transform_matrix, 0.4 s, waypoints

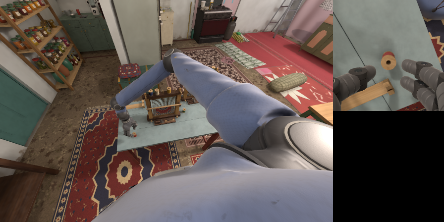R 647 72 100, -1 0 -100, -74 67 0, 40, tips 0 -32 177, 15 30 179, -15 31 179. Base. Head -23 53. Camera 127 -32 995, 54 -23 -81, -40 -92 0
matrix: -0.669 -0.743 -0.008 0.647 -0.743 0.669 -0.004 0.072 0.009 0.003 -1.000 0.100; gripper: 0.040; thumb: 0.000 -0.032 0.177; index: 0.015 0.030 0.179; middle: -0.015 0.031 0.179
base: 0.000 0.000 0.000
head: -0.407 0.933

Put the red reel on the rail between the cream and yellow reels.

matrix: -0.668 -0.745 -0.003 0.646 -0.745 0.668 0.000 0.068 0.002 0.002 -1.000 0.034; middle: -0.015 0.031 0.178
head: -0.405 0.933
